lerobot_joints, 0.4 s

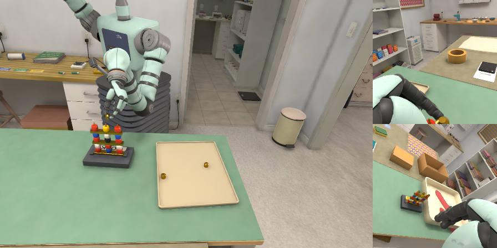R joints 150 47 -85 89 -108 112 -142, 406 4 474, 0 0 -100, 100 0 0, 81, tips 13 -10 103, 18 89 104, 3 90 105. L joints 37 15 22 124 29 -137 123, 506 422 173, 64 -2 -77, -3 -100 0, 4, tips 13 -28 105, 13 -51 106, 6 -38 53. Torso joints 238. Base. Camera 882 936 536, -73 -44 -53, -56 82 9
{"right_j1.pos": 150.5, "right_j2.pos": 46.9, "right_j3.pos": -85.1, "right_j4.pos": 88.8, "right_j5.pos": -107.9, "right_j6.pos": 111.5, "right_j7.pos": -142.3, "right_grip.pos": 100, "right_thumb_x.pos": 12.6, "right_thumb_y.pos": -10.3, "right_thumb_z.pos": 103.3, "right_index_x.pos": 17.8, "right_index_y.pos": 89.0, "right_index_z.pos": 104.3, "right_middle_x.pos": 3.4, "right_middle_y.pos": 89.6, "right_middle_z.pos": 105.3, "left_j1.pos": 36.7, "left_j2.pos": 14.9, "left_j3.pos": 22.0, "left_j4.pos": 123.5, "left_j5.pos": 28.6, "left_j6.pos": -137.1, "left_j7.pos": 123.0, "left_grip.pos": 5, "left_thumb_x.pos": 12.6, "left_thumb_y.pos": -27.6, "left_thumb_z.pos": 104.6, "left_index_x.pos": 12.9, "left_index_y.pos": -51.2, "left_index_z.pos": 105.6, "left_middle_x.pos": 5.7, "left_middle_y.pos": -37.9, "left_middle_z.pos": 53.5, "t1.pos": 238.4, "forward.pos": 0.0, "left.pos": 0.0, "turn_left.pos": 0.0}

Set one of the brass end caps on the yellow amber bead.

{"right_j1.pos": 150.5, "right_j2.pos": 46.9, "right_j3.pos": -85.1, "right_j4.pos": 88.8, "right_j5.pos": -107.9, "right_j6.pos": 111.5, "right_j7.pos": -142.3, "right_grip.pos": 100, "right_thumb_x.pos": 12.6, "right_thumb_y.pos": -10.3, "right_thumb_z.pos": 103.3, "right_index_x.pos": 17.8, "right_index_y.pos": 89.0, "right_index_z.pos": 104.3, "right_middle_x.pos": 3.4, "right_middle_y.pos": 89.6, "right_middle_z.pos": 105.3, "left_j1.pos": 36.3, "left_j2.pos": 15.8, "left_j3.pos": 20.6, "left_j4.pos": 121.0, "left_j5.pos": 27.3, "left_j6.pos": -133.7, "left_j7.pos": 123.5, "left_grip.pos": 0, "left_thumb_x.pos": 13.4, "left_thumb_y.pos": -37.1, "left_thumb_z.pos": 101.7, "left_index_x.pos": 13.9, "left_index_y.pos": -42.2, "left_index_z.pos": 102.7, "left_middle_x.pos": 5.6, "left_middle_y.pos": -37.9, "left_middle_z.pos": 53.3, "t1.pos": 238.4, "forward.pos": -0.1, "left.pos": 0.0, "turn_left.pos": 0.0}
